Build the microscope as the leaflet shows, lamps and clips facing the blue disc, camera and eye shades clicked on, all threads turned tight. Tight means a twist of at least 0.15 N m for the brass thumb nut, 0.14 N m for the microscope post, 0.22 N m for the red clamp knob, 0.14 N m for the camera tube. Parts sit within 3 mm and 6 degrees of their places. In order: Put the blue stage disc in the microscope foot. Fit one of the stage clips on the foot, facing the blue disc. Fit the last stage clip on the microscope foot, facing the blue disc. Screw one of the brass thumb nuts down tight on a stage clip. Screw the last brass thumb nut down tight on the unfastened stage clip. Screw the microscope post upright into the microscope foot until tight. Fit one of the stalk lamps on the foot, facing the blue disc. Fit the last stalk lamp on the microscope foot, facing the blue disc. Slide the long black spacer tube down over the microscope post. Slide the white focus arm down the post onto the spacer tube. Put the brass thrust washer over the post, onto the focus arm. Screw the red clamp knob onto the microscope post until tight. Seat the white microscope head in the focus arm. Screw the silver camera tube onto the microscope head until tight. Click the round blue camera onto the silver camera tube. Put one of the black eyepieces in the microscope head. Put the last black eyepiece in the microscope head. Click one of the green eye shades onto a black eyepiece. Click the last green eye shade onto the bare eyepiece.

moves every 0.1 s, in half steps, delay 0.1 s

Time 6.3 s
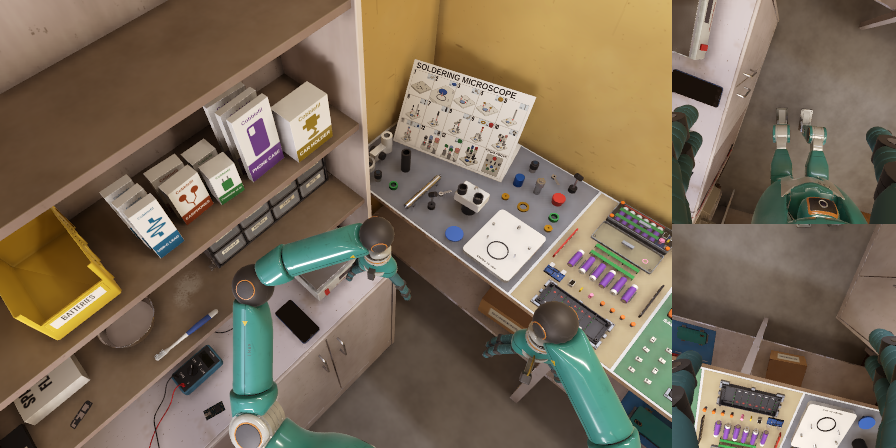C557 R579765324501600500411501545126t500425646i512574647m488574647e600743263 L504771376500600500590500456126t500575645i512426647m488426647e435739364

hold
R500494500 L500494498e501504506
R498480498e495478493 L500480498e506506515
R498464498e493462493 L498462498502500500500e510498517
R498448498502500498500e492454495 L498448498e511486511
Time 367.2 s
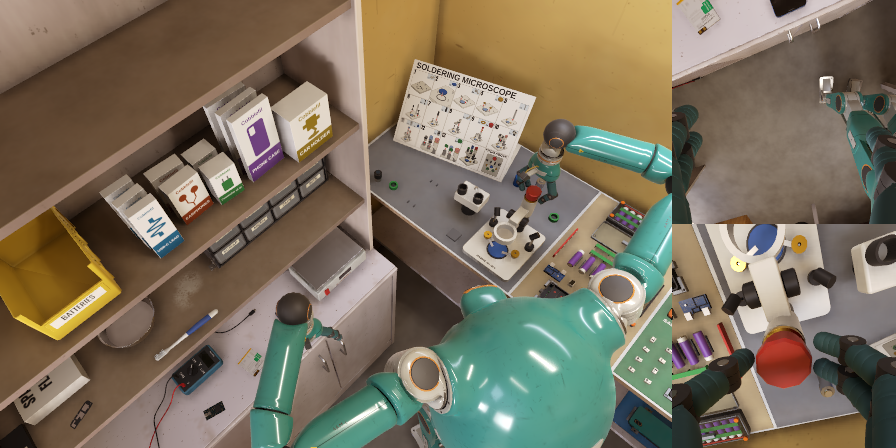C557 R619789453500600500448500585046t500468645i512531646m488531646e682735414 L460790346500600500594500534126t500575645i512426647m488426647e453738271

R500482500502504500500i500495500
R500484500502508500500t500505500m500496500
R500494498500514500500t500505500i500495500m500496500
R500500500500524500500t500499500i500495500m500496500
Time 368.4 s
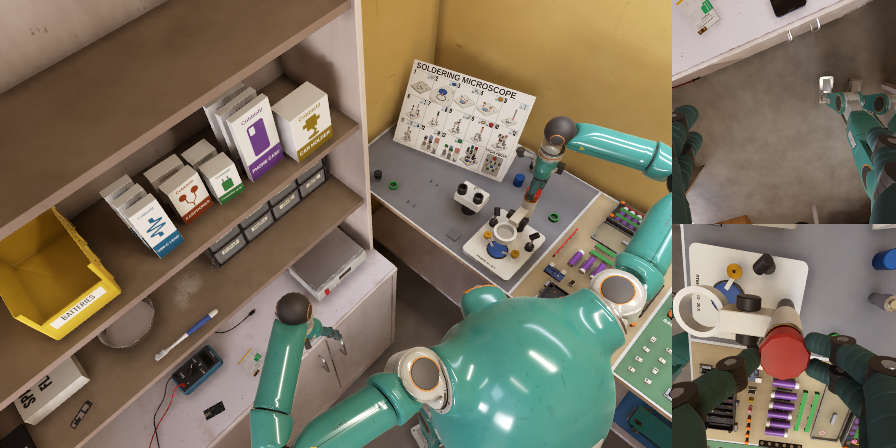C557 R618786453500600500564500577033t500474645i512524646m488524646e681733414 L460790346500600500594500534126t500575645i512426647m488426647e453738271

R500500500498608500500
R500500502498610500500
R500500502498610500500
R500500502500610500500
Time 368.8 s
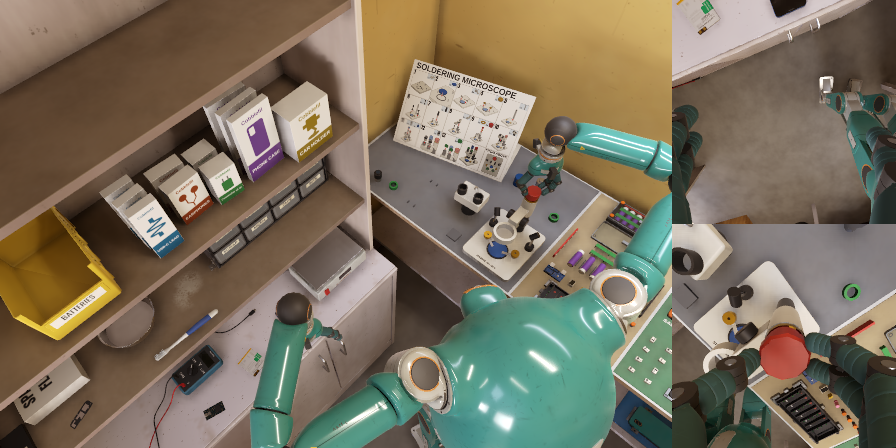C557 R618786453500600500600500507033t500474645i512524646m488524646e681732413 L460790346500600500594500534126t500575645i512426647m488426647e453738271

R500500500500610498500e498490498
R500500500498610500500
R500500502498604500500
R500500502498580500500
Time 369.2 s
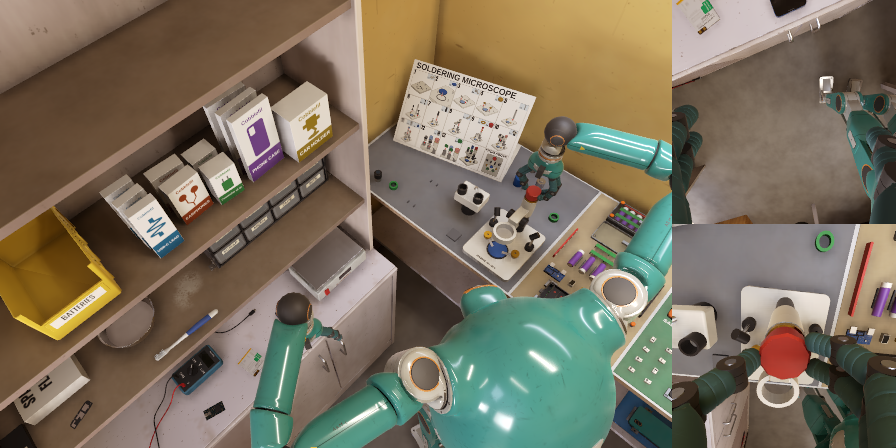C557 R618786453500600500573500432033t500474645i512524646m488524646e681730413 L460790346500600500594500534126t500575645i512426647m488426647e453738271

R500500500500554500500
R500500500500542500500t500521492i500482494m500483494
R500500502500538500500
R500500502498538500500t500523491i500480494m500481494
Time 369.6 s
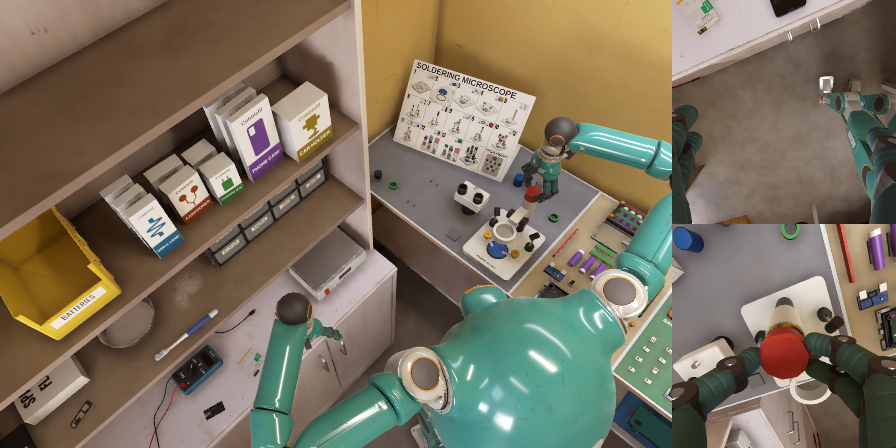C557 R618786453500600500540500408033t500474645i512524646m488524646e681730413 L460790346500600500594500534126t500575645i512426647m488426647e453738271

R500500500500538500500t500526490i500478493m500479493
R500500500500538500500
R500500500500538500500e498492498
R500500502500540500500
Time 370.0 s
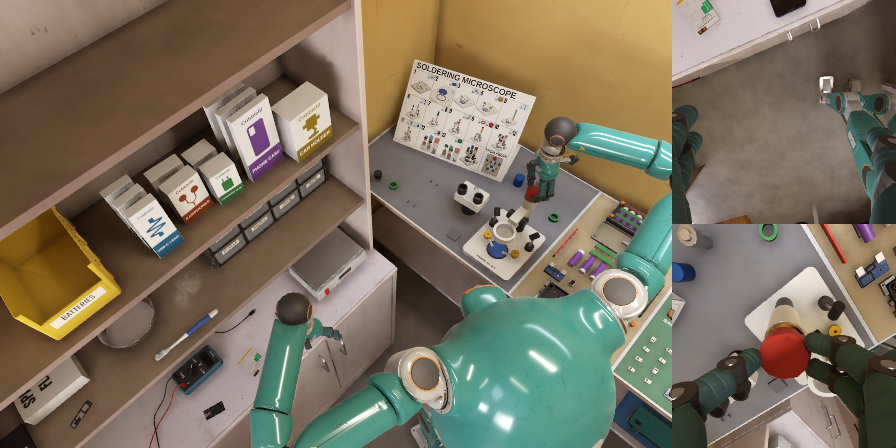C557 R619786453500600500513500401032t500474645i512524646m488524646e681730413 L460790346500600500594500534126t500575645i512426647m488426647e453738271

R500500500500538500500
R500500500498538500500
R500500500498538500500
R500500500500538500500
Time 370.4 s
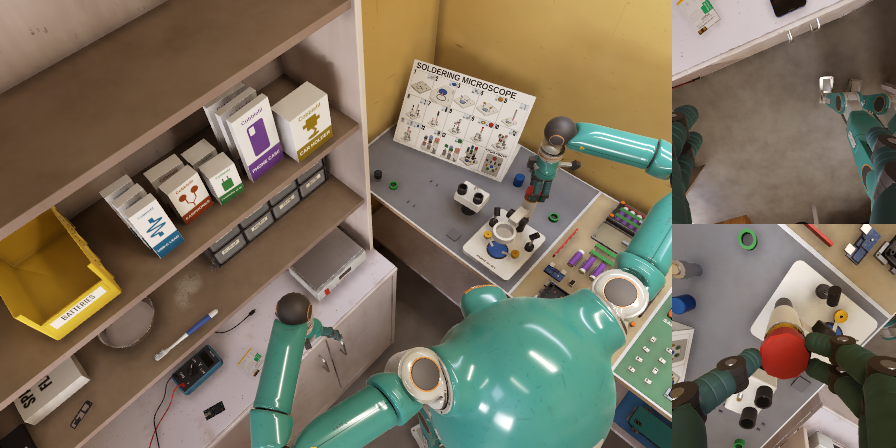C557 R619786453500600500484500401032t500474645i512524647m488524646e681729413 L460790346500600500594500534126t500575645i512426647m488426647e453738271

R500500500500540500500
R500500500500540500500
R500500502500536500500
R500500502500528502500
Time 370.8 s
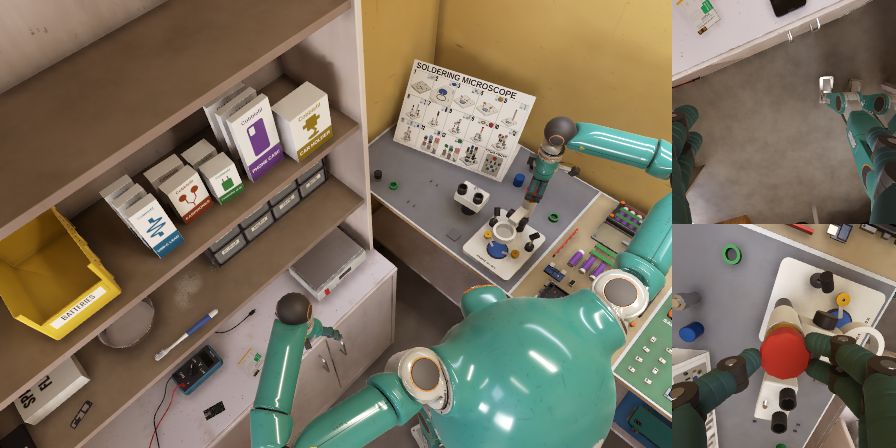C557 R619786453500600500457500410032t500474645i512524647m488524646e681729413 L460790346500600500594500534126t500575645i512426647m488426647e453738271

R500500500500520502500
R500500500500514500500
R500500502500514500500
R500500502500514500500
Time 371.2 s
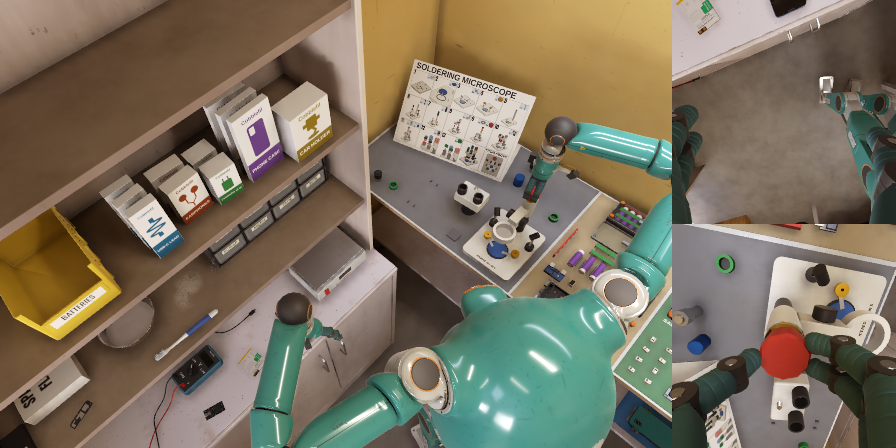C557 R619786453500600500445500417032t500474645i512524647m488524646e681729413 L460790346500600500594500534126t500575645i512426647m488426647e453738271

R500500500500514500500
R500500500500514500500
R500500502500514500500
R500500502500514500500
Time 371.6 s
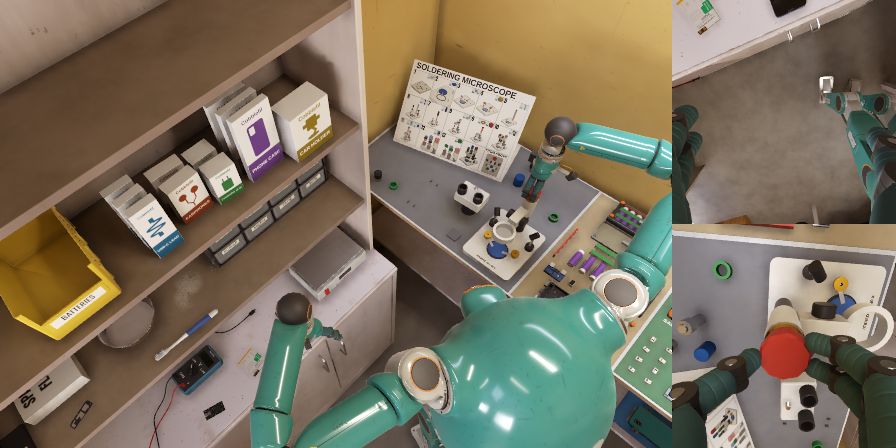C557 R619786453500600500437500423032t500474645i512524647m488524646e681729413 L460790346500600500594500534126t500575645i512426647m488426647e453738271

R500500500500514500500
R500500500500514500500
R500500502500514500500
R500500502500514500500
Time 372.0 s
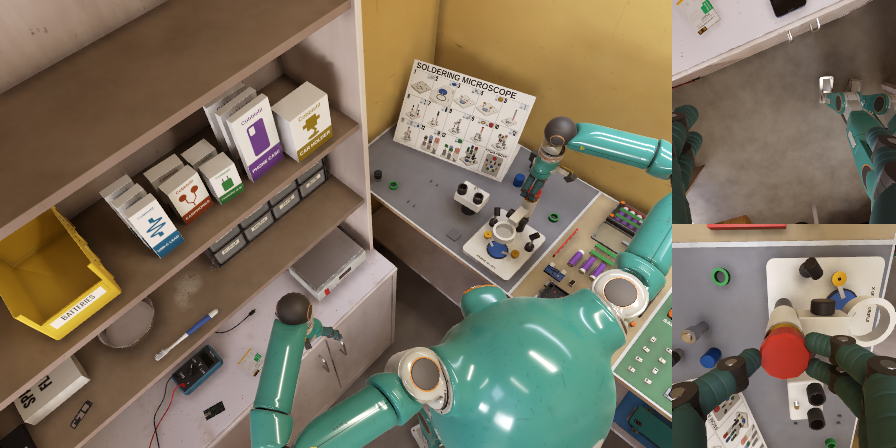C557 R619786453500600500430501429032t500474645i512524647m488524646e681729413 L460790346500600500594500534126t500575645i512426647m488426647e453738271

R500500500500516502500e498492498
R500500500500516502500
R500500500500514500500
R500500502500514500500
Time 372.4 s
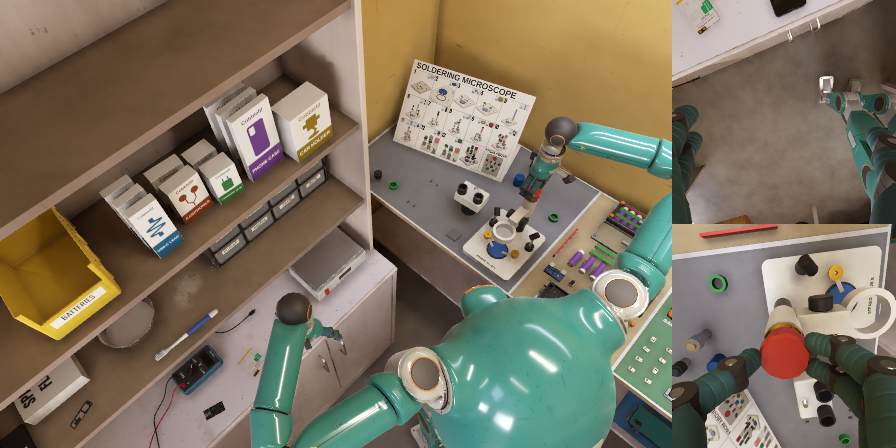C557 R619786453500600500423500436032t500474645i512524647m488524646e681728412 L460790346500600500594500534126t500575645i512426647m488426647e453738271

R500500502500514500500
R500500500500514500500
R500500500500514500500
R500500502500516500500
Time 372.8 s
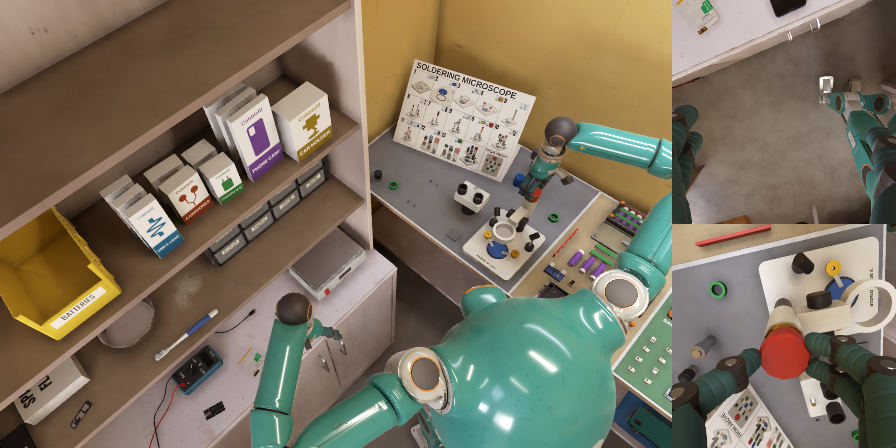C557 R619786453500600500418500443032t500474645i512524647m488524646e681728412 L460790346500600500594500534126t500575645i512426647m488426647e453738271

R500500502500516500500
R500500500500514500500
R500500500500496500500
hold
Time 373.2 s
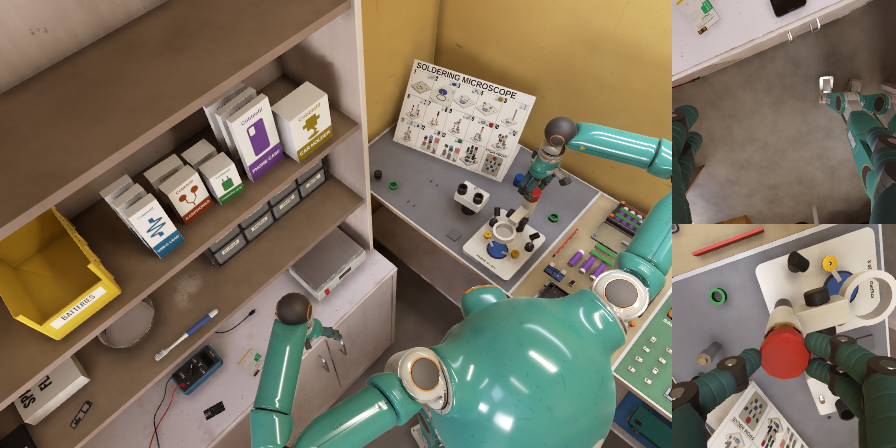C557 R619786453500600500413500450032t500474645i512524647m488524646e681728412 L460790346500600500594500534126t500575645i512426647m488426647e453738271

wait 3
Rt500517494i500485495m500486496
Rt500504499i500496499m500497499
Rt500499500i500501500m500501500
Rt500498500i500502500m500502500
Rt500497500i500503500m500503500
Rt500495500i500507500m500505500
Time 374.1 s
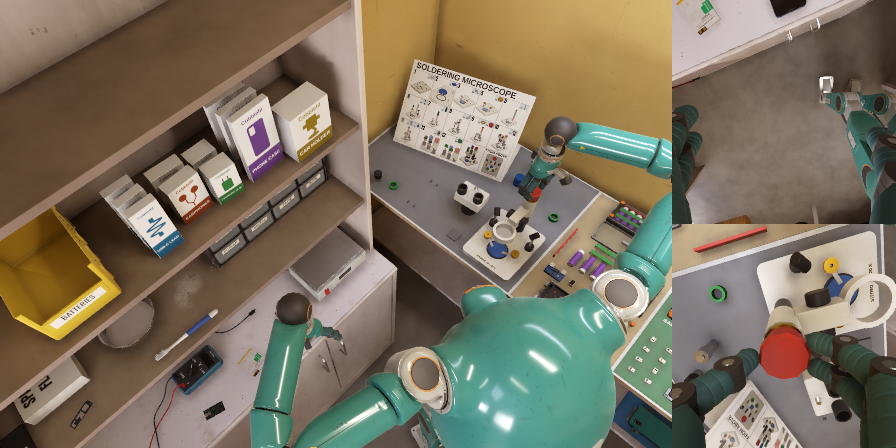C557 R619786453500600500415500447037t500472645i512526647m488526647e681728412 L460790346500600500594500534126t500575645i512426647m488426647e453738271

Rt500486500i500516500m500514500
Rt500480500i500521500m500520500
Rt500475500i500525500m500525500
Rt500479500i500521499m500522499
